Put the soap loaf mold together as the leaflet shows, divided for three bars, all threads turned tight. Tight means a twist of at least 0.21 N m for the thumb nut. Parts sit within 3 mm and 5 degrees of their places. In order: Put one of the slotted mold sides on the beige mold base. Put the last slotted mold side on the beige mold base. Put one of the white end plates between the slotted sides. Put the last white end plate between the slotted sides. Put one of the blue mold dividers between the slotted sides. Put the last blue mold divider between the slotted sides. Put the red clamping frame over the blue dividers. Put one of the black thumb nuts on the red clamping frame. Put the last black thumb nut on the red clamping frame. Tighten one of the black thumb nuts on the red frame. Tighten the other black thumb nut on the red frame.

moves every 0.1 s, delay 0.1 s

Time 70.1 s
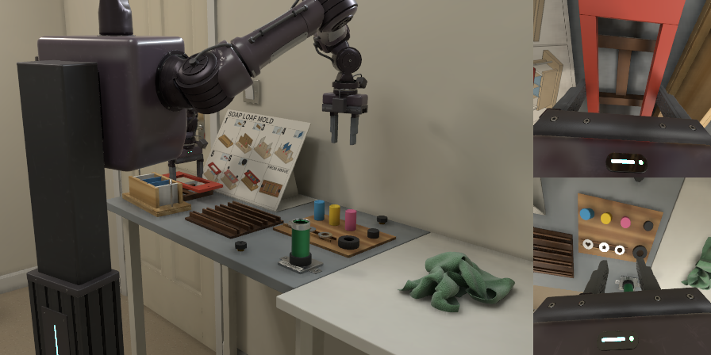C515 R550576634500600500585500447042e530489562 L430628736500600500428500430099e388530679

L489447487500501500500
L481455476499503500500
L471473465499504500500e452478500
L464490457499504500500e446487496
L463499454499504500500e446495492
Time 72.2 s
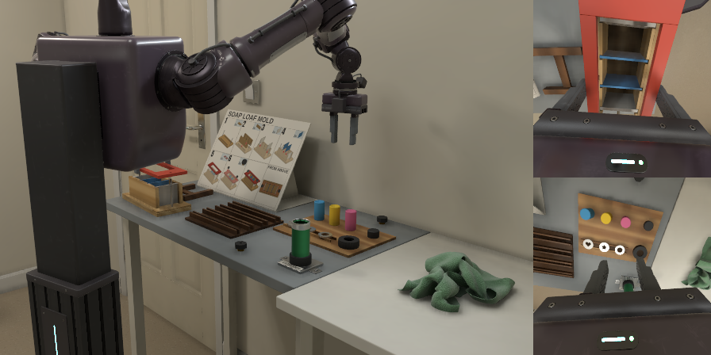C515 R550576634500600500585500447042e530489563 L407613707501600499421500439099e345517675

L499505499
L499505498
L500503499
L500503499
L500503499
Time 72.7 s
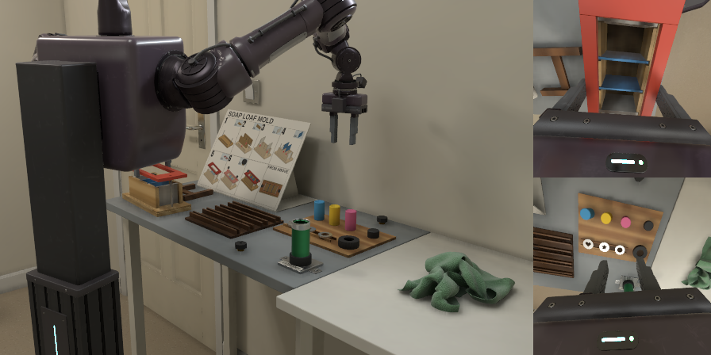C515 R550576634500600500585500447042e530489563 L407616707501600500421500439099e346518675

hold
hold
hold
L499503499
L499507499
L500507498
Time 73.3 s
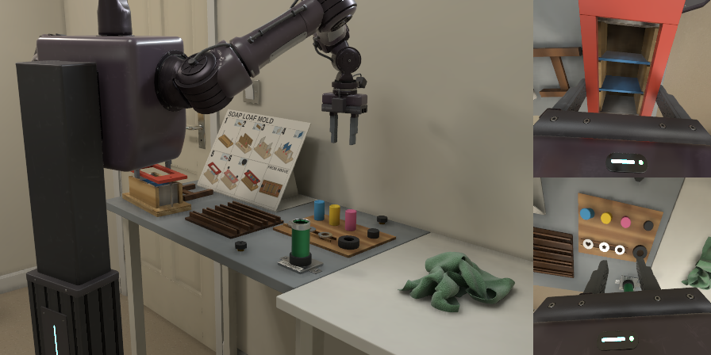C515 R550576634500600500585500447042e530489563 L407618707500600500421500439099e346519675

L501505499
L501504499
L501502498
L500500500
L499500501
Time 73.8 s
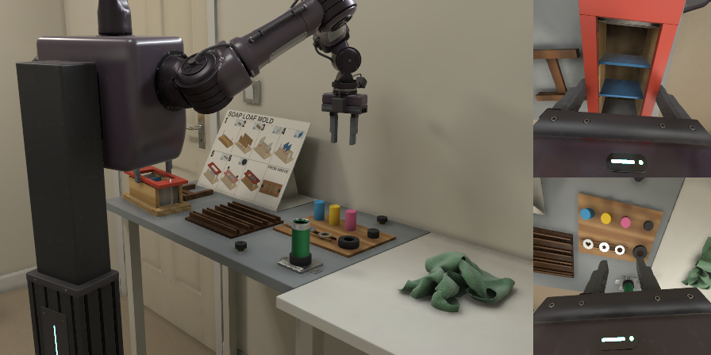C515 R550576634500600500585500447042e530489563 L407621707501600500421500439099e347520676

L497499500
L496499498501500501500
L498500496
L500500496
L501499497
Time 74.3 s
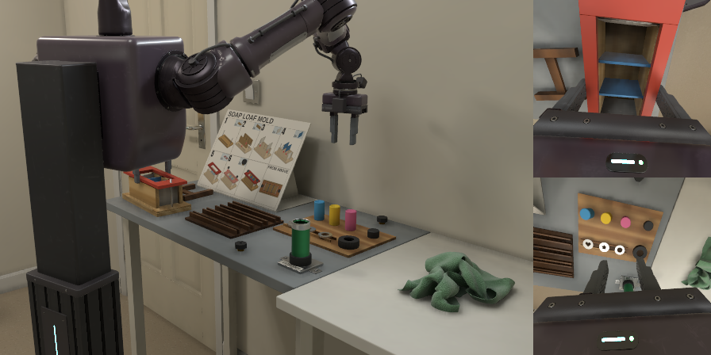C515 R550576634500600500585500447042e530489563 L407621707500600500421500439099e347520676

L501499499
L501501500
L500503500
L499502499
hold
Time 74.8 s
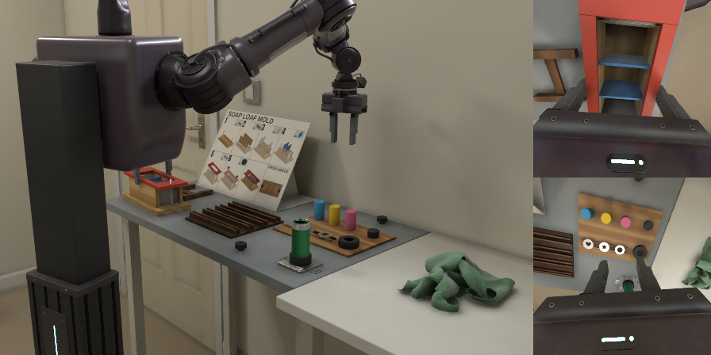C515 R550576634500600500585500447042e530489563 L407622707500600500421500439099e347521676

hold
L499501499500500500511
hold
hold
hold
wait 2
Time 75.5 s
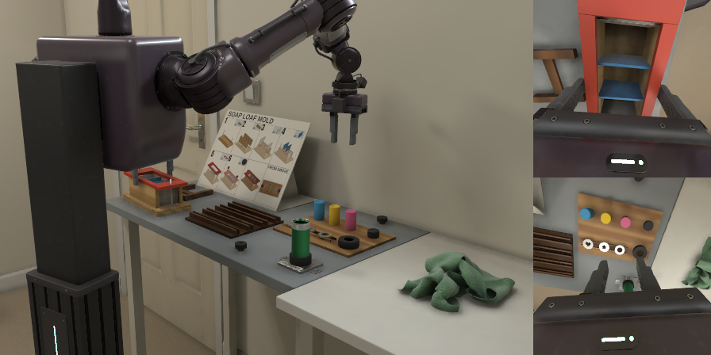C515 R550576634500600500585500447042e530489563 L407623707500600500421500439110e348521676

L500491498
L500477497
L507467489500500500460e499485498
L518465475500498500460
L527473461500497500460
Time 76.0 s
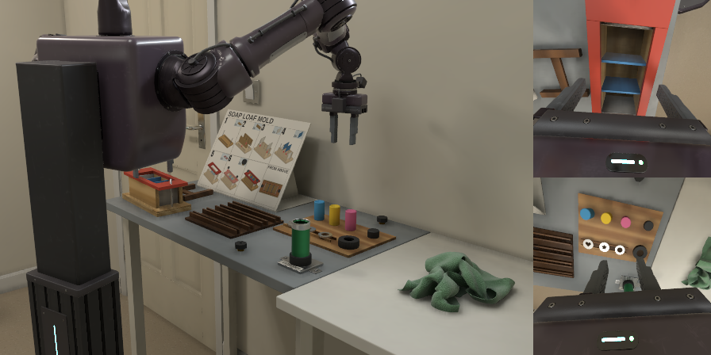C515 R550576634500600500585500447042e530489563 L409613704500600500421500438110e346516675

L533488452500497500500
L536497449500497500460
L537500448500496500460e538491507
L537500448499496500472e545486505
L536500448499496500500e546492504
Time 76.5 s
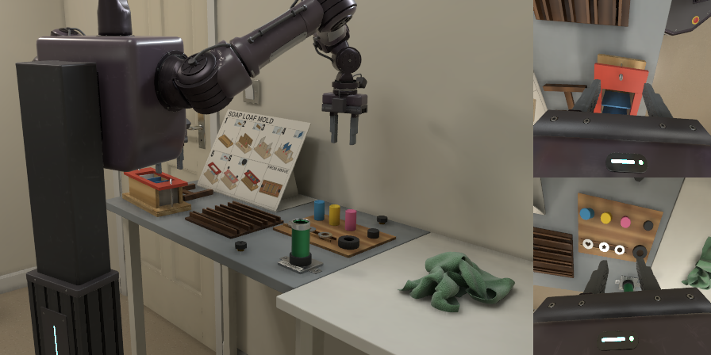C515 R550576634500600500585500447042e530489563 L429608678500600501426500433050e362512678

L536500448500496500500e549499502
L536500448500496500500e551501499
L537499448499496499500e555494492
L537499448499496499500e556493487
L536500449500496500500e555500484
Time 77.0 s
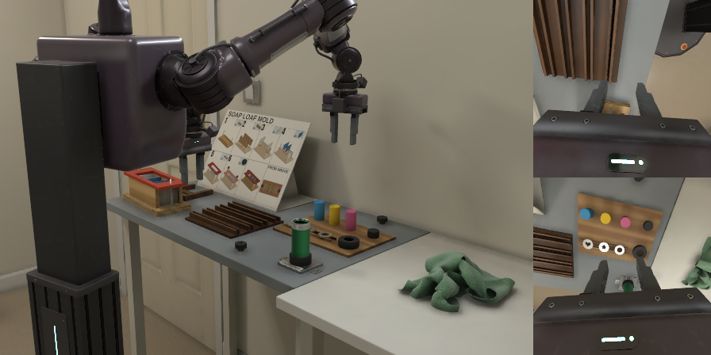C515 R550576634500600500585500447042e530489563 L450608650500600500431500428043e391509676

L535500448500496500500e554506480
L535499448500496499500e552505475
L535499449500496499500e550496468
L535503450500496500500e548498463
L535508450500497500500e544509463
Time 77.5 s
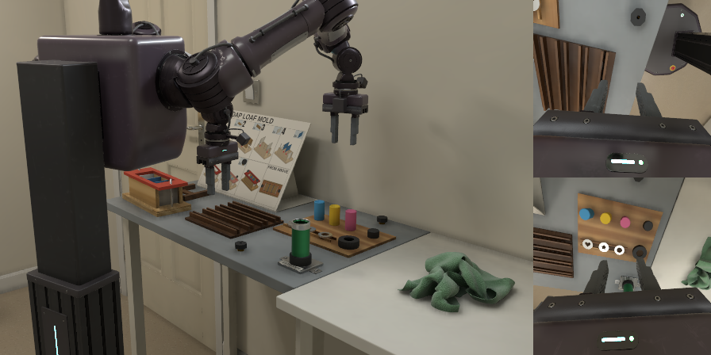C515 R550576634500600500585500447042e530489563 L471608621500600501437500423043e421509660

L528522459499498499500e536520468
L516540475499498499500e525531478
L506546489500499499500e514535489
L500537497e508526493
L499523500
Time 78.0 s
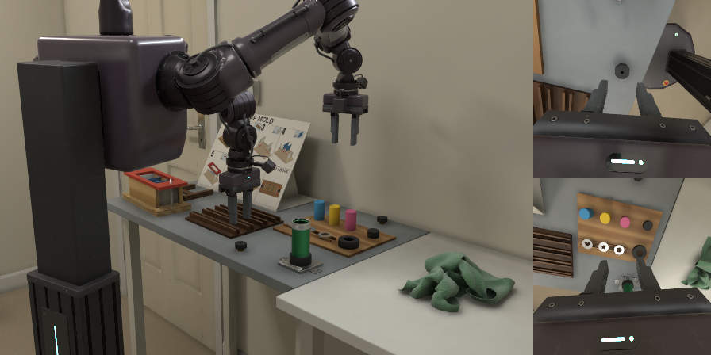C515 R550577634500600500585500447042e530489563 L482626606499600500440500420043e433523649

L498509500
L498502499
hold
hold
hold
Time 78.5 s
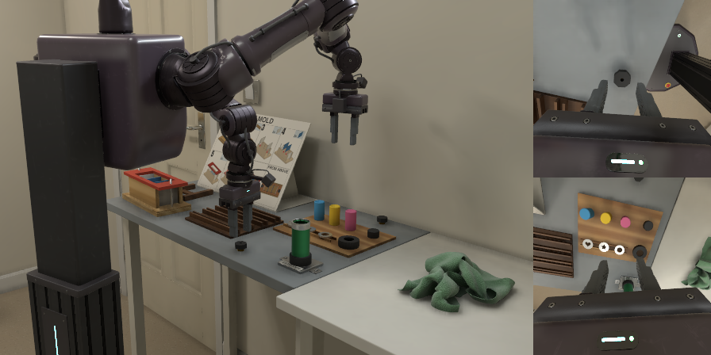C515 R550576634500600500585500447042e531489563 L482630606500600500439500420043e434525649

hold
L498499501
hold
L498499500
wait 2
Re499501504 L499511499500499500500e500514500
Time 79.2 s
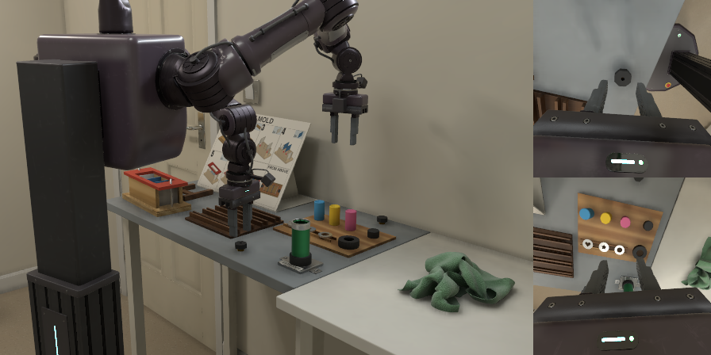C515 R550576634500600500585500447042e531489563 L482630606500600500439500420043e433525649

L499522498e499528500
L499524498e499529499
L499520500e498524499
L498511500e498514500
L498503500
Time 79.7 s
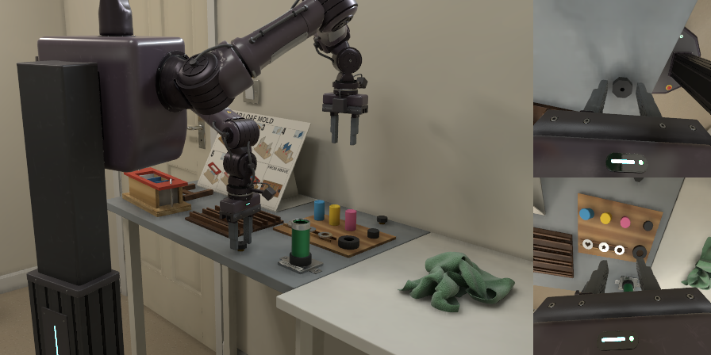C515 R550576634500600500585500447042e530489563 L482640606499600500440500420043e433537649

hold
L499499500500500500460
L499499499499500500460
L499499499500500500460
hold
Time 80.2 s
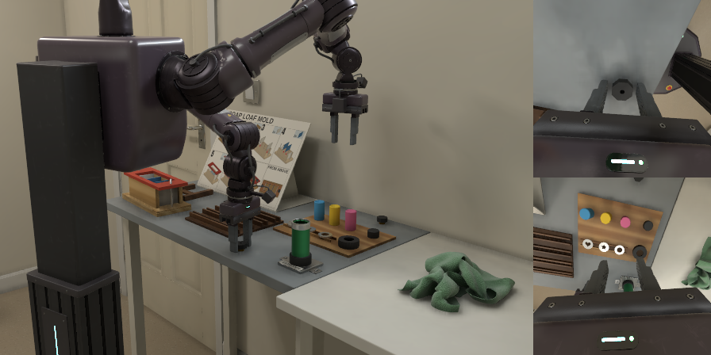C515 R550576634500600500585500447042e530489563 L482640606499600500440499420043e433537649

hold
L498500500500500499464
hold
hold
hold
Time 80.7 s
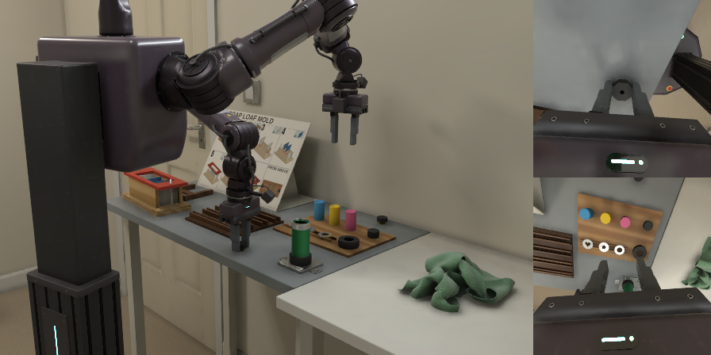C515 R550576634500600500585500447042e530489563 L482640606500600500440500420028e433537649

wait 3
L499487500
L499472500
L499457500
L499447499e498464505
L499442500e497451502
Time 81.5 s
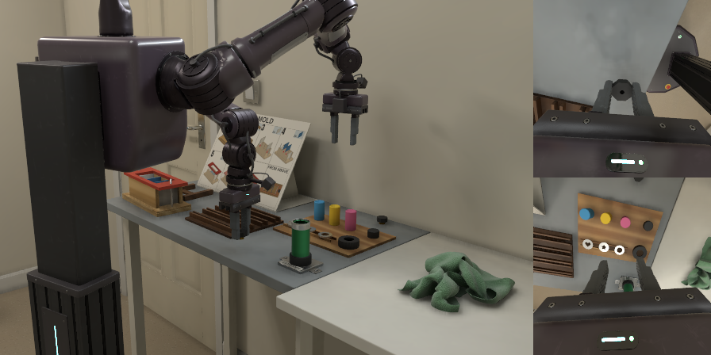C515 R550576634500600500585500447042e530489563 L482626606500600500440500420028e431527652

L498444499e496451498
L498455499e495460496
L499467500e495468495
L499482500e497482496
Le500495498
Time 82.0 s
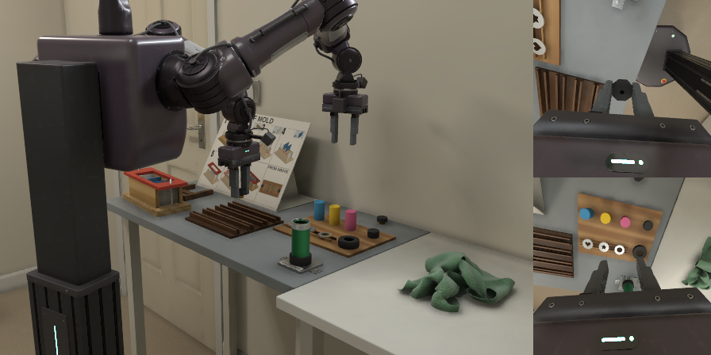C515 R550576634500600500585500447042e530489563 L482602606500600500440500420028e429507650

hold
hold
L498500499
hold
B503502502
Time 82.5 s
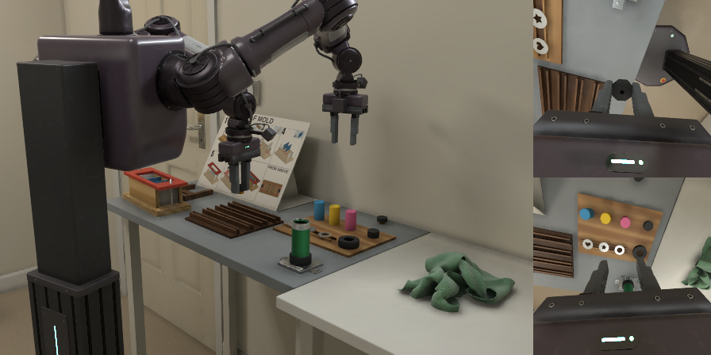C515 R550576634500600500585500447042e530489563 L482602606500600500440500420028e429507650

B511507508
B522513515
L498500505499500500500 B531518522
B536521526
B536522526
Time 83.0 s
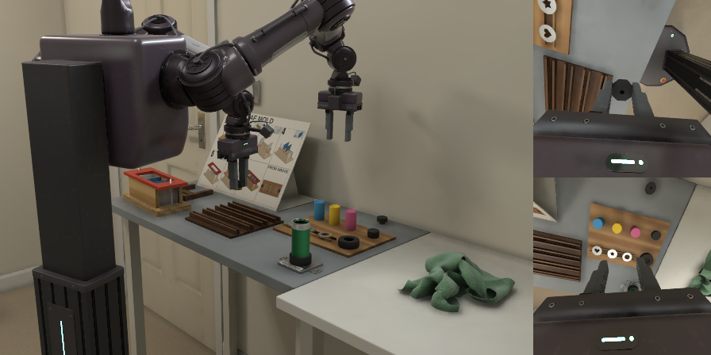C515 R546576653500600500588500452042e530489586 L480601621500600500444500417028e423507667

B533519523
B525514517
B513508510
hold
hold
